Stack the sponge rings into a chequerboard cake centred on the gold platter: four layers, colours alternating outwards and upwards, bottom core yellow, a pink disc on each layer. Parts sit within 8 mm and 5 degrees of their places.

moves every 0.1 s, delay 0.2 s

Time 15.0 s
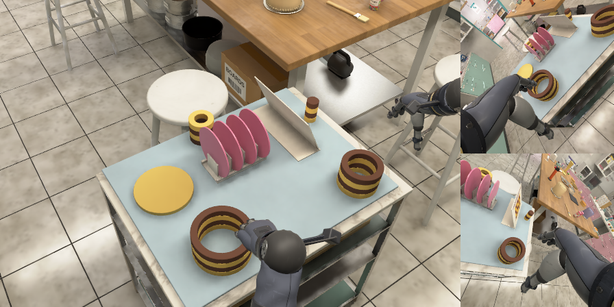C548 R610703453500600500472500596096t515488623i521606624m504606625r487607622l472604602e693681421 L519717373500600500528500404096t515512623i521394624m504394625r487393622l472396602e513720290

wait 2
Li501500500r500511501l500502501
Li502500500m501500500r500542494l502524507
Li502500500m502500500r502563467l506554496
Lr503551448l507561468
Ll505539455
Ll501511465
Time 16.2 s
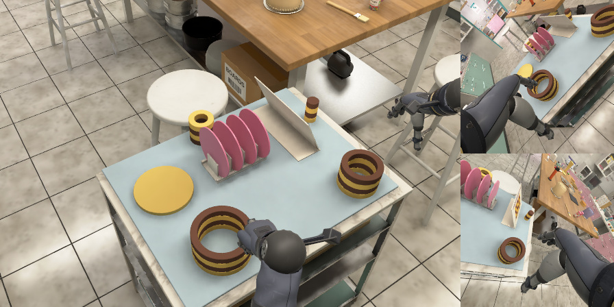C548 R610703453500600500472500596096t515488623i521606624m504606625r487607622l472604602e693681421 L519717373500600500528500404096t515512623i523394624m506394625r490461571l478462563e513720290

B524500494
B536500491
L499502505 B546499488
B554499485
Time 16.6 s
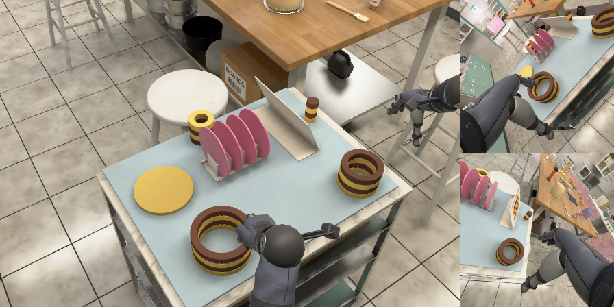C548 R610702457500600501473499596096t515488623i521606624m504606625r487607622l472604602e693681425 L518717378500600501527501404096t515512623i523394624m506394625r490460566l479461560e511720296

B560499485
B564499485
B565499484
B564499484
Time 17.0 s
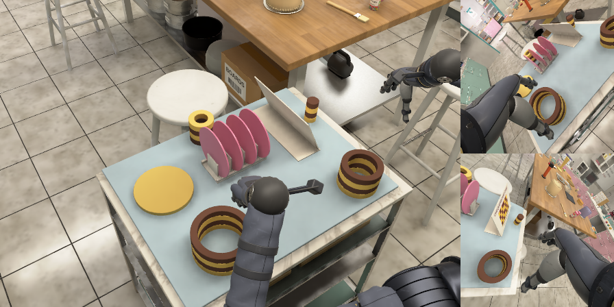C548 R610703478500600500476500597096t515488623i521606624m504606625r487607622l472604602e692681445 L515717402500600500524500403096t515512623i523394624m506394625r490460566l478461560e505720323

B560499485
B554499486
B546499489
B536500492
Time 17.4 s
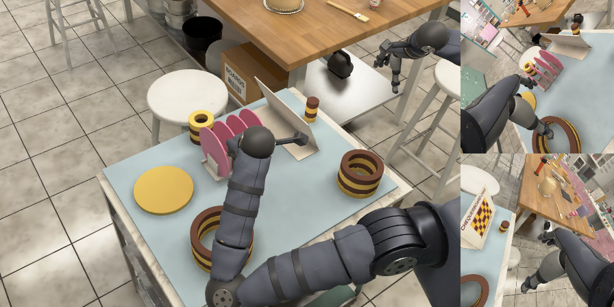C548 R612703511500600500482500598096t515488623i521606624m504606625r487607622l472604602e691681469 L513718439500600500518500402096t515512623i523394624m506394625r490460566l478461560e499720357

B525500495
B513500497
B503500504
B499500521
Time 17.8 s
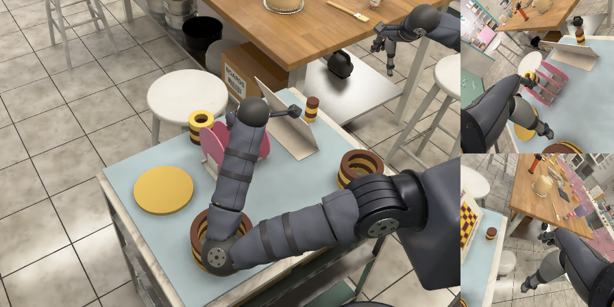C548 R613703527500600500484500599096t515488623i521606624m504606625r487607622l472604602e692681484 L512718459500600500516500401096t515512623i523394624m506394625r490460566l478461560e496720376

R500498497 L500499497 B499500538
R497500499 B500500548
L497502500 B500500546
B500500534
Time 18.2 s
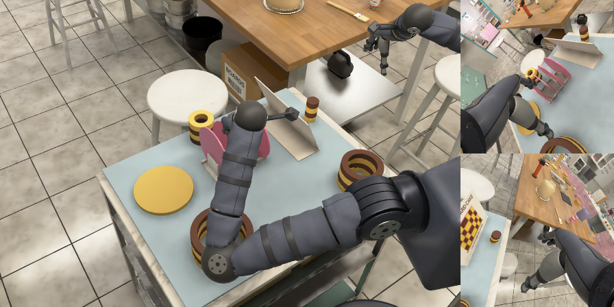C548 R605702526500600500479500598096t515488623i521606624m504606625r487607622l472604602e685681488 L508717452500600500521500402096t515512623i523394624m506394625r490460566l478461560e496720370

L502499500
R504499500 L504498501
R504500502
hold
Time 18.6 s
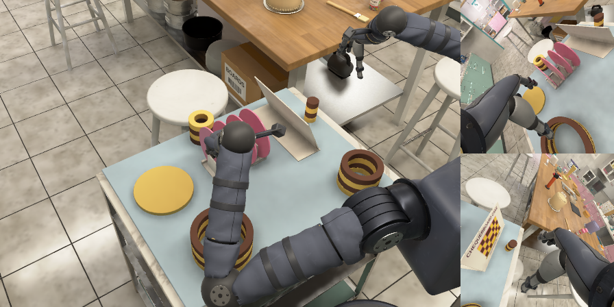C548 R588703522500600500469500595096t515488623i521606624m504606625r487607622l472604602e673681493 L500718439500600500531500405096t515512623i523394624m506394625r490460566l478461560e498721356

hold
hold
hold
hold
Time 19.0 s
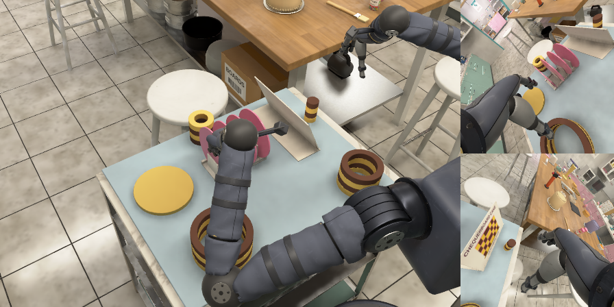C548 R590703523500600500469500595096t515488623i521606624m504606625r487607622l472604602e674681493 L501717440500600500531500405096t515512623i523394624m506394625r490460566l478461560e498720357

hold
hold
R506498504 L497501495500505500500t500495501i500508501m500505500
R515497509 L495502490500510500500t500488501i500515501m500512500
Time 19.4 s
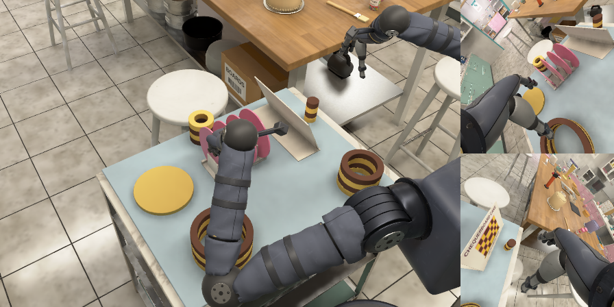C548 R590703523500600500469500595096t515488623i521606624m504606625r487607622l472604602e674681493 L501717440500600500531500405096t515512623i523394624m506394625r490460566l478461560e498720357

R528502518 L493507486500514500500t500489501i501514501m500512500
R538508524 L491513483500517500500t500487500i501511500m500512500
R544513528 L490517482500518500500t500488500i500511500m500512500e515518487
R544514528 L489518482500518500500t500488500i500511500m500512500e512509482
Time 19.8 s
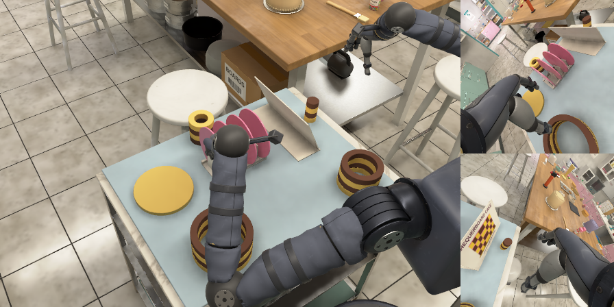C548 R596703527500600500469500595096t515488623i521606624m504606625r487607622l472604602e680681493 L499719436500600500518500402081t515502624i523408626m506404625r490460566l478461560e500725355

R543516527 L488518482500518500500t500487500i500511500m500512500e510508485
R542517527 L488519483500518500500t500489500i500512500m500512500e510508490
R542518528 L488519483499517501500t500490500i500506500m500512500e507503489
R540518526 L488519484499517501500t500492500i500506500m500505500e505497486
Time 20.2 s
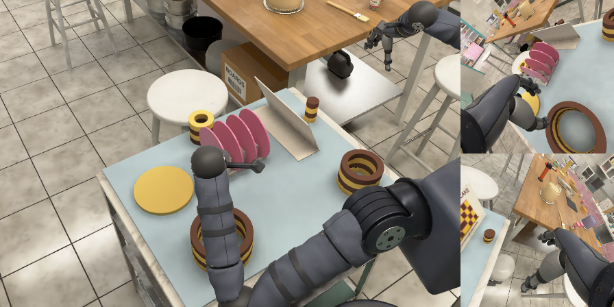C548 R613708538500600500469500595096t515488623i521606624m504606625r487607622l472604602e696686491 L495726429500600500494500400056t515490624i524420626m506417625r490460566l478461560e506732350

R530516519 L487519484500518500500t500498500m500505500e503496488
R518511512 L487518484500518500500t500497500e501493489
R508506505 L487519483500518500500t500498499i500503499m500503499e499490489
L487519484500518500500t501490498i499505498m500505498r500500497l500500498e498490491
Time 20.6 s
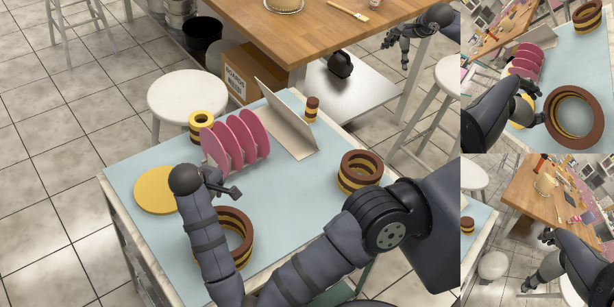C548 R632716550500600500469500595096t515488623i521606624m504606625r487607622l472604602e707690488 L489735421500600500465500406033t515477624i524430626m506429625r490460566l478461560e509732344

R500500500 L488518484500518500500t500499500i500499500m501500500r499500500l501500500e497489492
L489518483500518501500i500498501r500500501e496486491
L491518482499518501500l500500501e496484490
L493517482499517500500e496483491
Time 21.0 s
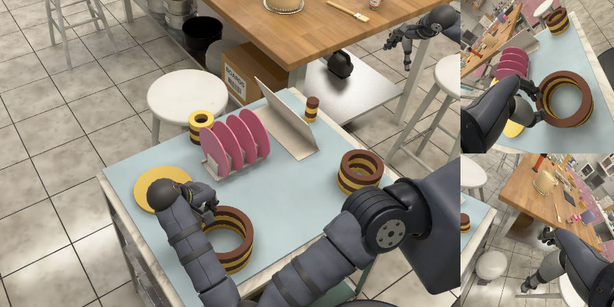C548 R634718551500600500469500595096t515488623i521606624m504606625r487607622l472604602e708691487 L483743414501600501441501419023t516472623i523434624m506434624r490460565l479461559e508728340

L497513483500515500500e497485491
L500508486500511500500e499487491
L502504492500506500500e499491494
Le499497499
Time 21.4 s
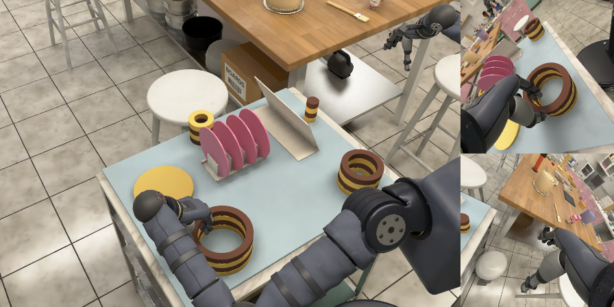C548 R634718551500600500469500595096t515488623i521606624m504606625r487607622l472604602e708691487 L480750407500600500423500437029t515475624i524431626m507431625r490460566l478461560e507721336

hold
hold
hold
Le501506503
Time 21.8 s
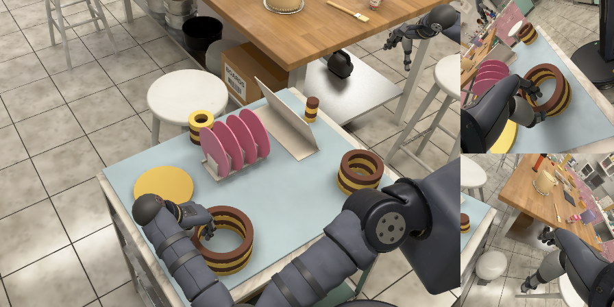C548 R634718551500600500469500595096t515488623i521606624m504606625r487607622l472604602e708691487 L480751405500600500419500441029t515475624i524431626m507431625r490460566l478461560e507719335

Le502513507
L500500500e503516509
Le502510507
hold
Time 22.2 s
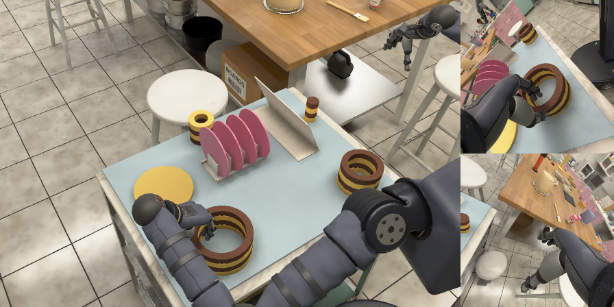C548 R634718551500600500469500595096t515488623i521606624m504606625r487607622l472604602e708691487 L480751405500600500419500441029t515475624i524431626m507431625r490460566l478461560e507722336

hold
hold
hold
L500506500e499495496
L500512501t500496500i500505500m500504500e499492493
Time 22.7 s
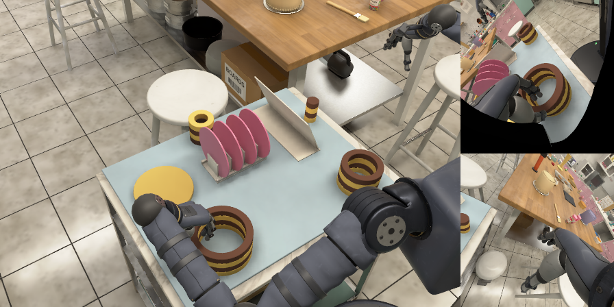C548 R634718551500600500469500595096t515488623i521606624m504606625r487607622l472604602e708691487 L480751405500600500419500441029t515475624i524431626m507431625r490460566l478461560e508724337

L500514500t500495500i500506500m500505500
L500512500t500495500i500506500
L500509500t500496500i500506500m500505500
L500505500t500496500i500506500m500505500
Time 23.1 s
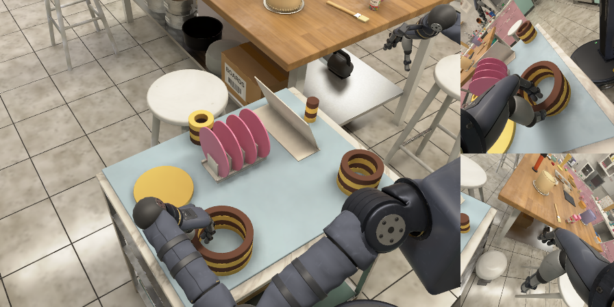C548 R634718551500600500469500595096t515488623i521606624m504606625r487607622l472604602e708691487 L480755405500600500419500441025t515474624i524434626m507433625r490460566l478461560e508723336

Lt500496500i500506500m500505500
L500501500t500500499i500502499m499501500
Lt500494498i499504498m499502498r500500499l501500499
Lt501488497i499505498m499504498r500500497l501500497
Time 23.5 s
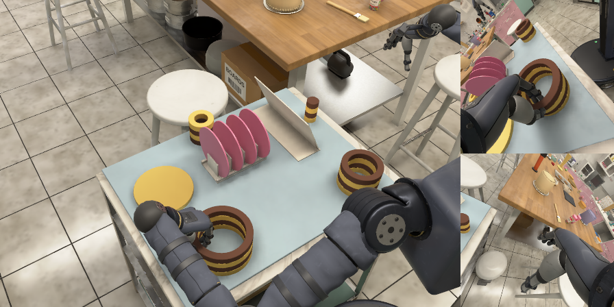C548 R634718551500600500469500595096t515488623i521606624m504606625r487607622l472604602e708691487 L480758405500600500419500441014t515469625i524441626m507439626r490460566l478461560e508723336

Lt501485496i499507498m500506498
Lm500506498r500500497l501500497
L501496500i498508498r500500497l501500497
L501489500i498508497m500506497r500500497e497492498
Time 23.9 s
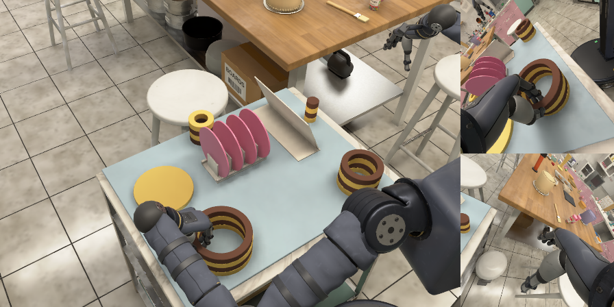C548 R634718551500600500469500595096t515488623i521606624m504606625r487607622l472604602e708691487 L480758405500600500419500441012t515468624i524442626m506440625r490460564l479461557e508723336

L499481502500499500500r500500497l500500498e494484497
L496477506500497500500r500500497l500500498e491482500
L489480515500493500500
L479488527500489500500t502487496m499507497r500499497l500499498
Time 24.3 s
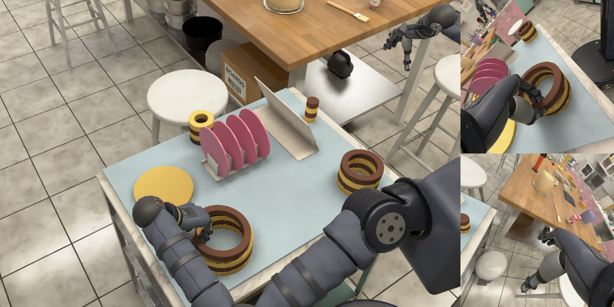C548 R634718551500600500469500595096t515488623i521606624m504606625r487607622l472604602e708691487 L480754405500600500420500440011t515467624i523442626m507440625r491460561l479461554e507720335

L472496536500485500500
L469501539500484500500
L470503538501484500500r499499499l500499499
L473503534501485500500
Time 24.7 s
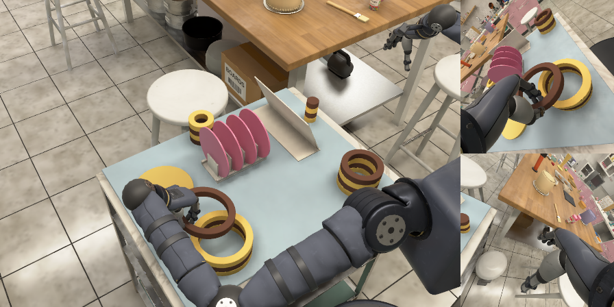C548 R634718551500600500469500595096t515488623i521606624m504606625r487607622l472604602e708691487 L471748418501600500432500426011t515467624i523442625m506440625r491459557l479460552e500713341

L476504530501487500500
L481505523501490501500r500498499l500499500e490473517
L486504514501493501500e495484511
L489504511501494501500e497500510
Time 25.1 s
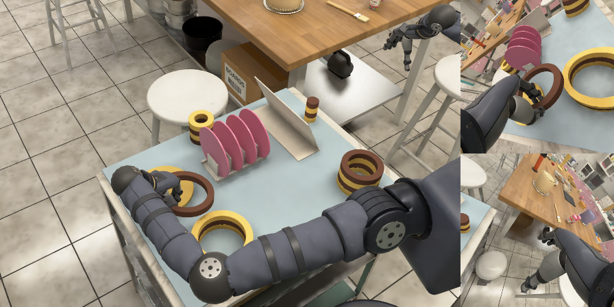C548 R634718551500600500469500595096t515488623i521606624m504606625r487607622l472604602e708691487 L460750432501600499449500414010t515466624i523442625m506440625r490458556l478459551e493699351

L490503511501495501500e498511511
L491504512501495500500e500519511
L490504512500495500500e501521513
L489506513500494500500e501524517
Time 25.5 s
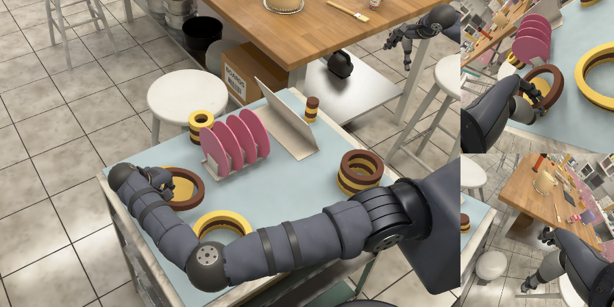C548 R634718551500600500469500595096t515488623i521606624m504606625r487607622l472604602e708691487 L455752437500600500456500410010t515466623i523442625m506440625r490457556l478458551e491698356

L483512520500490500500e503528525
L480519525500487500500
L485519520500489501500
L492515510500493501500
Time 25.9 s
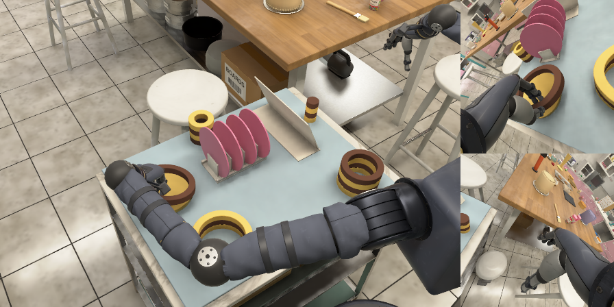C548 R634718551500600500469500595096t515488623i521606624m504606625r487607622l472604602e708691487 L449756444501600500468500405010t515466623i523442625m506440625r490457556l478458551e492708364

L497507503
L499501500501499501500
hold
hold
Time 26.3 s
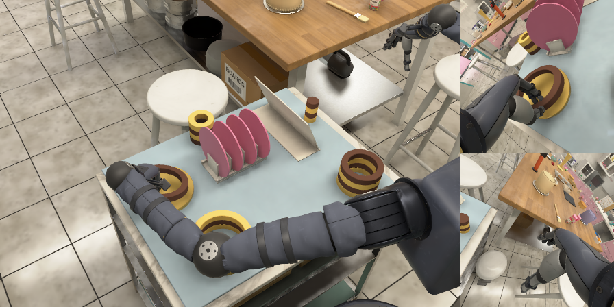C548 R634718551500600500469500595096t515488623i521606624m504606625r487607622l472604602e708691487 L446762449501600500476500403010t515466623i523442625m506440625r490457556l478458551e493713372

L501506500
L502513499t501489497
L502516499
L500515499t501492498i499506498m500505498
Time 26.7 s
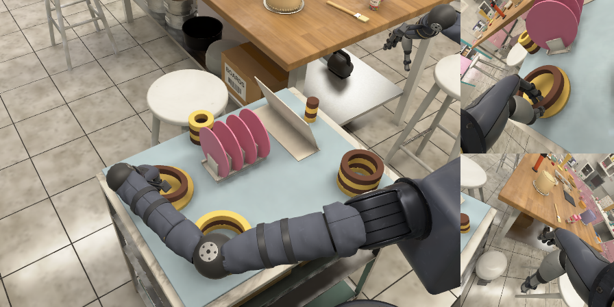C548 R634718551500600500469500595096t515488623i521606624m504606625r487607622l472604602e708691487 L446764448500600500476500403010t515466623i523442625m506440625r490457556l478458551e493714371

L500513500t500497499i500502499m500502499
L501510500t500501500i500499500m500499500
L501506500t500502500i500498500m500497500
L500503500t500503500i500496500m500496500
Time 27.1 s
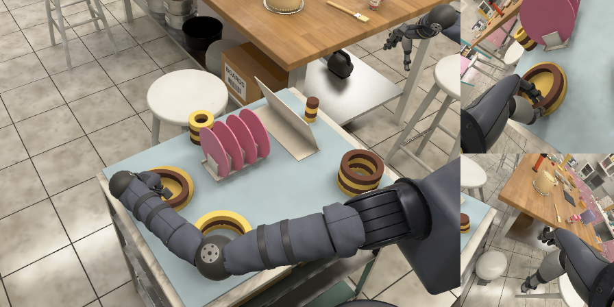C548 R634718551500600500469500595096t515488623i521606624m504606625r487607622l472604602e708691487 L446770448500600500476500403011t515467624i524442625m506440625r490457556l478458551e494716372

Lt500504500i500495500m500495500
Lt500507500i500491500m500494500r500502504l501502502
Lt500505500i500493500m500495500r500501503l501503503
Lr500502507l501502506
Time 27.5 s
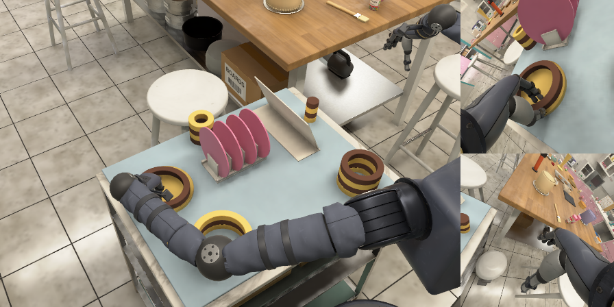C548 R634718551500600500469500595096t515488623i521606624m504606625r487607622l472604602e708691487 L446771448500600500476500403020t515471624i524437625m506435625r490457556l478458551e494717372

L500499500r500500504
L500492500r500500504l500500503
L503484499r500500502l500500502
L516480496500504500500r500500502l500500502
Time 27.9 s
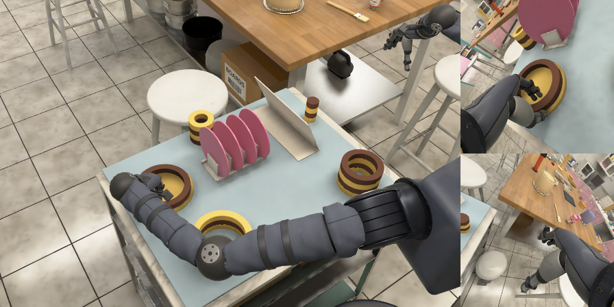C548 R634718551500600500469500595096t515488623i521606624m504606625r487607622l472604602e708691487 L446771448500600500476500403028t515475624i524431625m506431625r490459562l479461557e494717372

L532481493500508500500
L545483495500510500500r500501501
L552485500500511499500r500501501e498476474
L555488505500512499500
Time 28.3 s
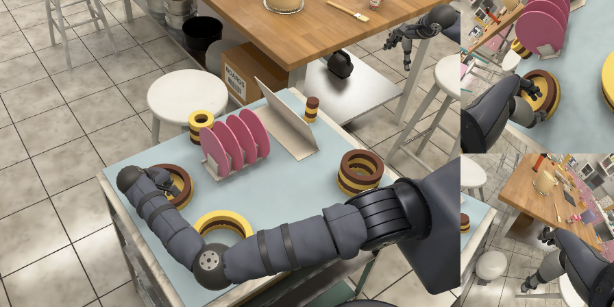C548 R634718551500600500469500595096t515488623i521606624m504606625r487607622l472604602e708691487 L455763446499600500469500405029t515475624i524431625m506431625r490459565l479461559e493713364

L555490507500512499500r500500501
L555492509500511499500
L554492509500511499500
L554493509500512499500
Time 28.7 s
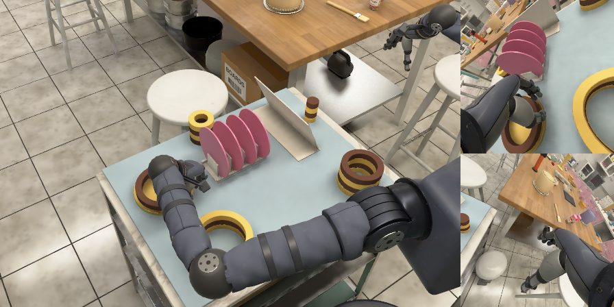C548 R634718551500600500469500595096t515488623i521606624m504606625r487607622l472604602e708691487 L479758448500600500453500412029t515475624i524431625m506431625r490460566l479461559e492703355

L554493510500512500500
L554494511500511500500
L554495510500511499500
L554496509500511499500
